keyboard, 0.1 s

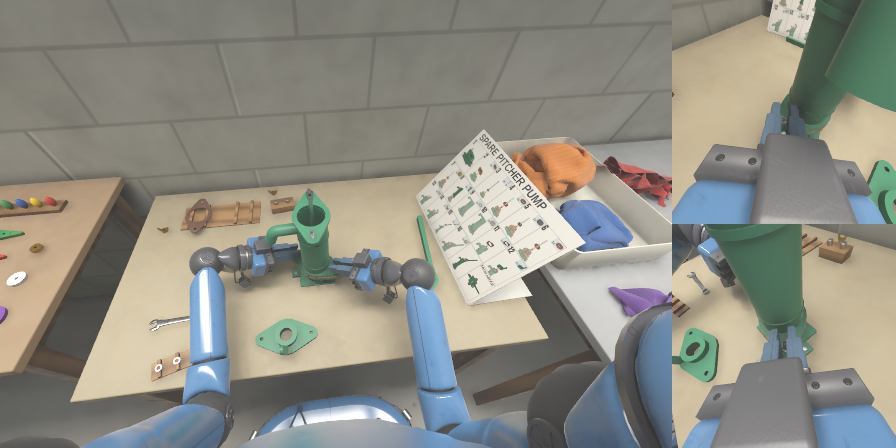R 2 640 377, -79 48 39, 44 0 90, 12. L -117 640 424, 86 34 38, 40 -1 -92, 12. Base. Camera 716, 0 77 63, 100 0 0

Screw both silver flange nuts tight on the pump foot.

R> a1 s1 e7 z10 L> a1 s1 e7 z15
